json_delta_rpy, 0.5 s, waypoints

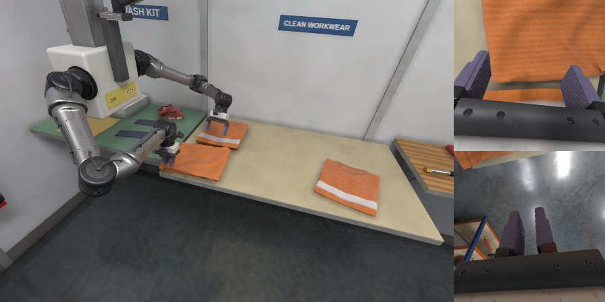R 364 -119 924, 0 0 -100, 100 -1 0, 18. L 499 161 965, -7 -51 -86, -99 17 -1, 94. Base. Camera 805 -837 1555, -19 80 -57, 96 26 5

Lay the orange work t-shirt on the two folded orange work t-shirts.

{"right": {"position": {"x": -0.1, "y": -0.1, "z": 0.1}}, "left": {"position": {"x": 56.6, "y": 4.2, "z": 63.5}, "rotation": {"roll": 30.4, "pitch": -4.2, "yaw": 9.2}}, "base": {"forward": 0.0, "left": -0.2, "turn_left": 0.0}}
